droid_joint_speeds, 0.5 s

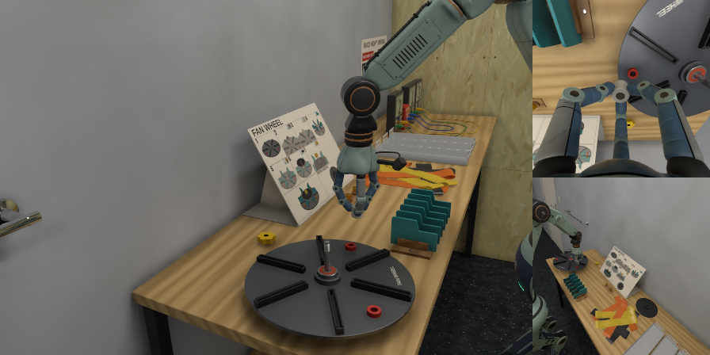R joints -16 16 110 -4 46 -31, 423 119 131, 1 -1 -100, 64 77 0, 19, tips 0 -19 146, 14 9 146, -14 8 146. Torso joints 272. Base. Camera 269 1003 529, 36 -87 -34, -93 -37 -6

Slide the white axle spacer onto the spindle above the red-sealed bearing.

[-0.41, 0.21, -0.50, -0.05, 0.31, 0.43, 0.97, 0.000, 0.000, 0.000, 0.000, 0.000, 0.000, -0.001, 0.002, 0.002, 0.000, 0.000, 0.000, 0.000]
